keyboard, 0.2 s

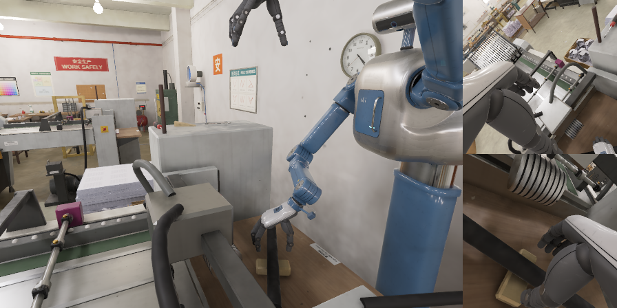R 171 648 895, 1 100 2, -100 0 8, 101, tips 21 5 177, 30 128 178, 6 128 178, -18 128 173, -38 128 154. L 94 -142 898, 0 100 0, 100 0 4, 136, tips 21 16 175, 30 -148 177, 6 -149 178, -18 -150 173, -40 -147 146. Camera 1725, 0 27 96, 100 1 0

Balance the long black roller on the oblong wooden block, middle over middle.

R> r31 z9 index 0 2 0 little 0 2 -1
